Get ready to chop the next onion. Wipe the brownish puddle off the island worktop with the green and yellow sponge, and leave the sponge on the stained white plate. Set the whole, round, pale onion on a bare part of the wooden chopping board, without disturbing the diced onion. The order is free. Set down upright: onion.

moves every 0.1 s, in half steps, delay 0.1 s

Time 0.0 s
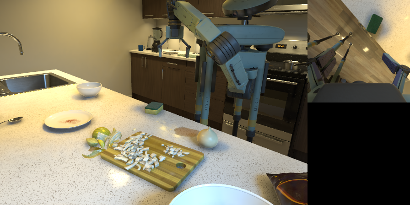C519 R526539527500600500400500504120e566521459

hold
R503504488
R507512468500502500500e520512476
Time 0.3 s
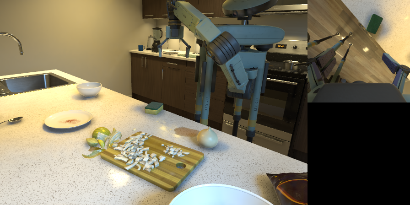C519 R527539527500600500400500505120e566521459

R515520441498506501500e540518458
R520528418498508501500e557524446
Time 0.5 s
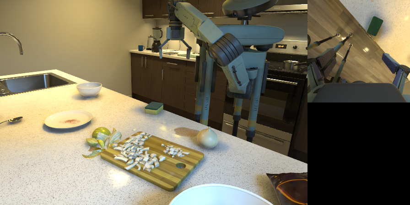C519 R528541523500600500400500506120e568522456

R523532406498508501500e570530442
R523534401498508501500e578532445
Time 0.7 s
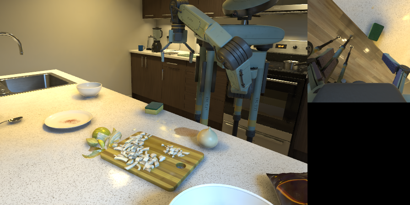C519 R530544513499600499400499509120e574525450

R524534399496508500500e581530450
R524534399496508500500e581530456
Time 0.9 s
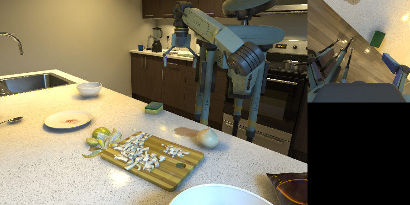C519 R532547503499600499401499512120e582529444

R523536397496508500500e586532461
R524536399498508501500e584534468
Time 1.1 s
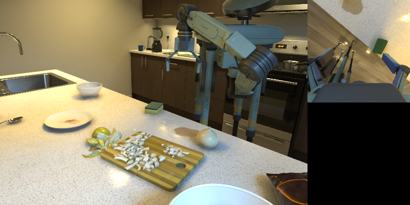C519 R535551492498600498401499515120e591532439

R524536399498508501500e586530476
R522534400496508500500e594512490
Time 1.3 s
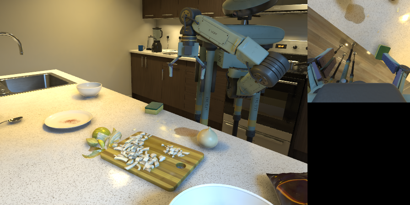C519 R537555481498600498402498518120e600536435

R524536399496508500500e601494505
R524534399496508502500e598490512
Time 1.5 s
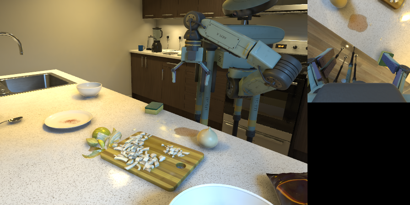C519 R540559469498600496402498521120e610538434

R524534399496508502500e578506508
R523534397496508502500e568508509
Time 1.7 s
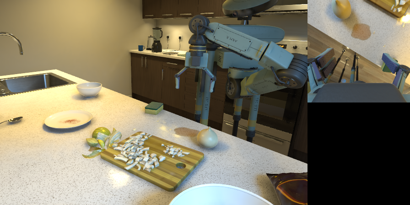C519 R542563459497600496403498524120e621537435

R522534400496508502500e554518504
R522534400496508502500e550512508
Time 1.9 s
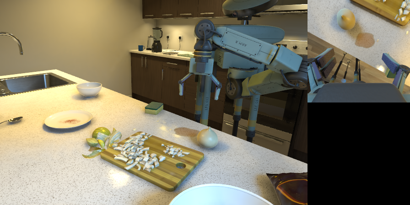C519 R545567448496600495404498527120e628539435

R521534407496508502500e542508510
R517526422496506502500e528510505
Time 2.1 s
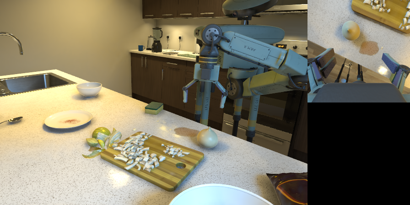C519 R547571437496600495405498531120e633541436

R512518444
R507512466497502499500
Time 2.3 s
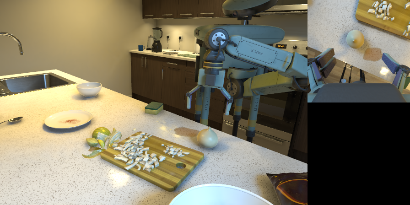C519 R549573429495600494406497533120e637542436

R502506481497502499500
R500502491
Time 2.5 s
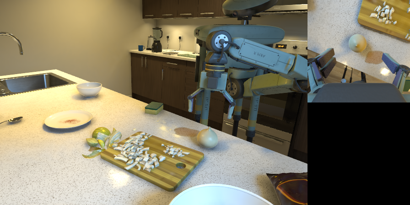C519 R550574426496600493406498533120e638543436

hold
R501500497
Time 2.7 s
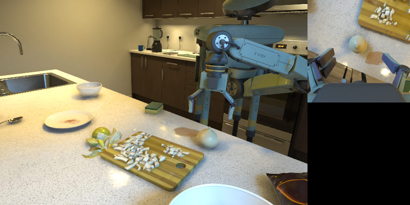C519 R550575425495600493406498534120e638543436

R500500500
hold
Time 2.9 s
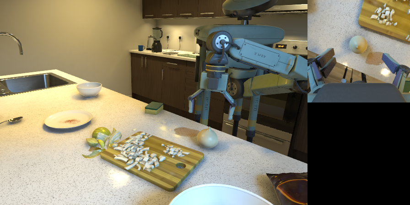C519 R550574425495600493406498534120e638543436

R500500500500500500492
R499512498501500502500
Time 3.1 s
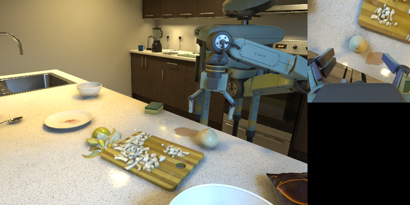C519 R550575425495600493406498533120e638543436

R501530497503500503479
R500550496506500504500
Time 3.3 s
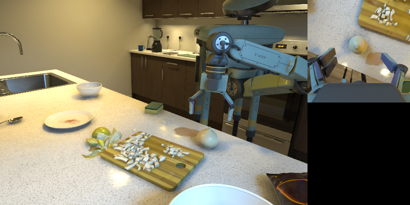C519 R550576425495600493406497534112e638544436

R499566492507500506482e522522501
R499566492506500504500e522510505
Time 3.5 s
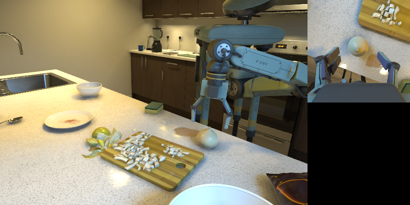C519 R550582425493600496406495533096e639548435

R500560496503500503496e514512502
R497542499e507520497
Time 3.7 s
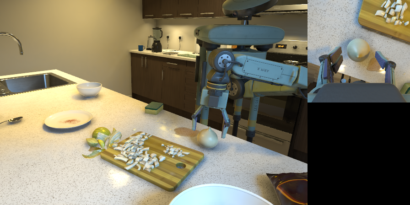C519 R550589424492600498406493533090e642549435

R497526499e503514497
R500514500
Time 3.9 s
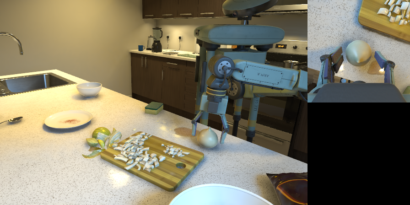C519 R549594424491600498406492533088e643551435

R500506500
R500504500
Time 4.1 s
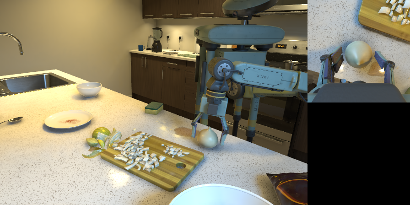C519 R549595424491600498406492533088e643552435

hold
R500500500
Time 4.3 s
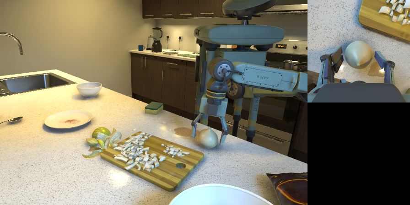C519 R549595423491600498406492533088e643552435

R500498500500500500479
hold
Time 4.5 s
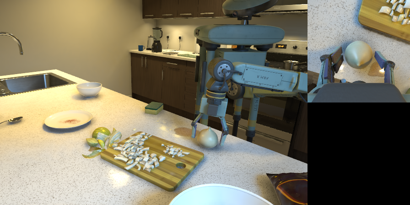C519 R549595423491600498406492533088e643552435

R500500500
hold
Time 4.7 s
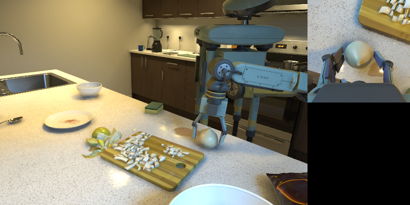C519 R549595423491600498406492533080e643552435

hold
hold
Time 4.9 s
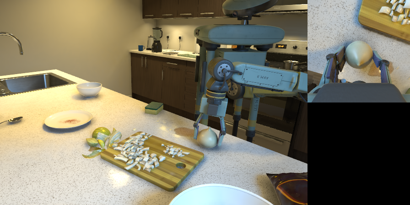C519 R549595423491600498406492533072e643552435

hold
hold
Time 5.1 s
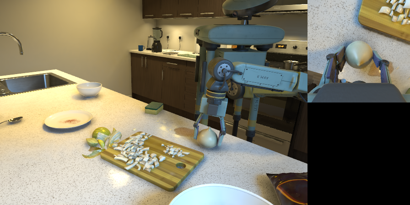C519 R549595423491600498406492533071e643552435

R500478500500494500500
R499452498500486500500
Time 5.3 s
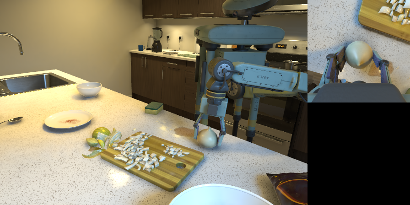C519 R549595423491600498406492533071e643552435

R495428494500480500500
R486422484500478500500
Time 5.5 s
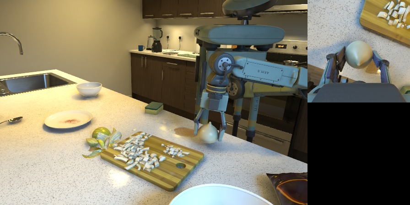C519 R549589423492600498404492527071e642549436

R467440462500474500500
R448468440500472500500
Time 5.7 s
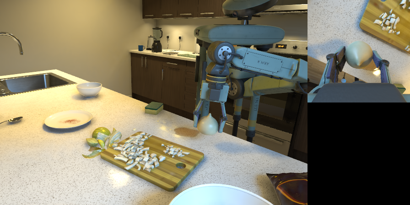C519 R547580421492600497402492518071e640544436

R437492423500470500500
R431504415498470501500
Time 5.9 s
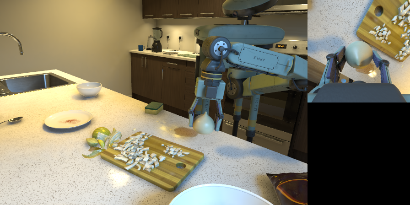C519 R541578414493600497401493508071e633541435

R427508412498468501500
R427508412497468499500
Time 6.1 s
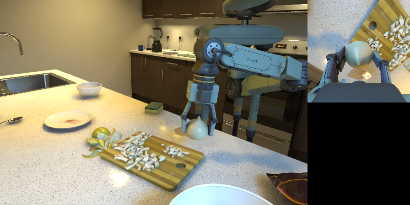C519 R533578404493600497400493496071e623541433

R429508412496468500500
R430508413496468502500
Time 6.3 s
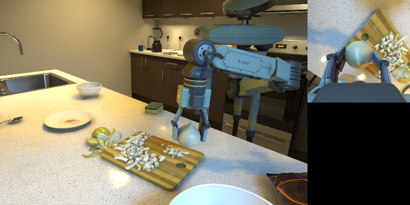C519 R525579395494600496401494484071e612541432

R436508422496472502500
R445506433496476502500
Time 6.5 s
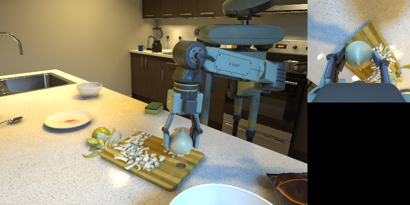C519 R518580386494600495404493473071e600542433

R461504454496484502500
R479504472497490499500
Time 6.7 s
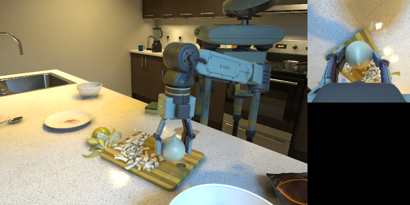C519 R513580380495600494407493465071e589543434

R491502484
R494502492
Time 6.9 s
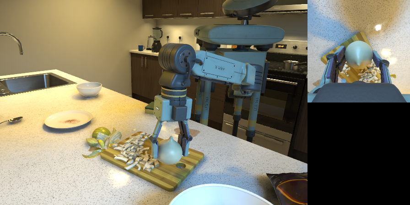C519 R511581378495600494408493463071e583544436

hold
hold
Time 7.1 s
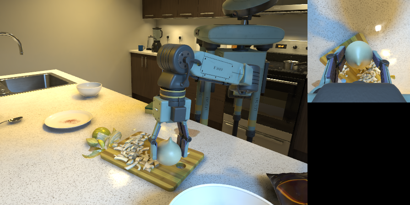C519 R510581377495600493408493462071e581545436

hold
R500516500
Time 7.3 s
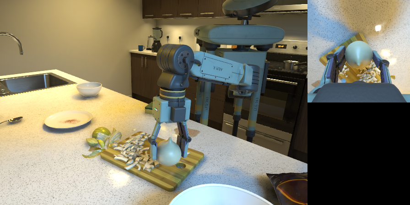C519 R510581377495600493408493463071e580545436

R500534500
R502542499
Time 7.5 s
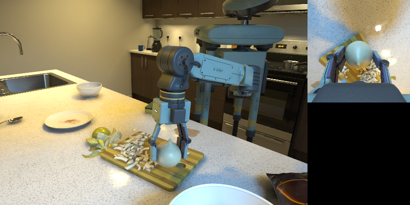C519 R510583377495600493407493463071e581545436

R502538499501498502500
R501528502
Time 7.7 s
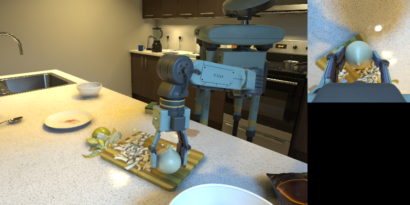C519 R511588377495600493408493462071e583547435

R501518502
R500510500
